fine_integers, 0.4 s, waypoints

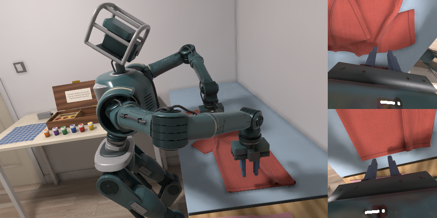R 462 -323 873, 0 0 -100, 100 -1 0, 30. L 402 14 876, 0 10 -100, -100 0 0, 30. Base. Camera 241 -934 1408, -6 92 -39, 99 0 -15
46217,-32296,87264,22292,22129,73,3018,40211,1396,87624,-21652,21742,996,2978,0,0,0

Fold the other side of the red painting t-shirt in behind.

40515,-32194,84873,22303,22149,36,3018,31855,-768,84846,-22195,22272,183,2978,-27,4,0
